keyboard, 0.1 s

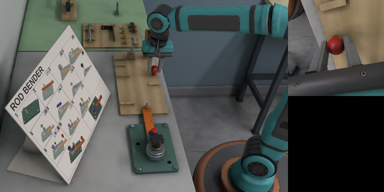R 117 858 1146, 0 100 0, -99 0 -14, 29. Camera 899, 6 66 75, 100 -9 0

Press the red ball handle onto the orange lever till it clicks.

> a2 r9 s17 x11
